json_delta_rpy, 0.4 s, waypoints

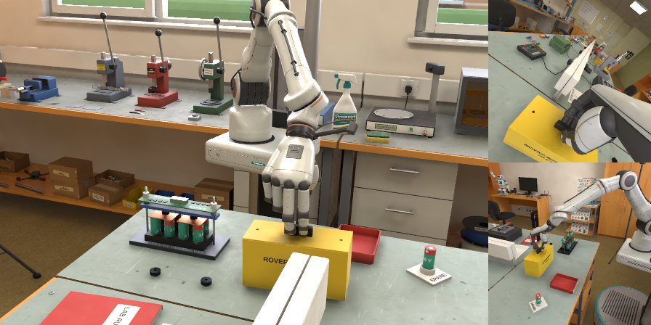R 635 467 151, 3 4 -100, 97 23 4, 8, tips 21 51 176, 34 80 178, 8 81 178, -15 61 80, -31 59 72. Base. Camera 1651 927 686, -81 -48 -33, -52 85 2

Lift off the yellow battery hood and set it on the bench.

{"arm": {"position": {"x": 0.6, "y": -0.5, "z": -1.3}, "rotation": {"roll": -0.2, "pitch": 0.0, "yaw": 0.0}, "grip": 0.00, "thumb": {"thumb_x": 2.3, "thumb_y": 19.0, "thumb_z": -6.6}, "index": {"index_x": -2.4, "index_y": -10.3, "index_z": -3.9}, "middle": {"middle_x": -0.5, "middle_y": -7.9, "middle_z": -3.8}, "ring": {"ring_x": -0.3, "ring_y": 0.5, "ring_z": -0.4}, "little": {"little_x": 0.7, "little_y": -0.1, "little_z": 0.0}}, "base": {"forward": 0.0, "left": 0.2, "turn_left": 0.0}}
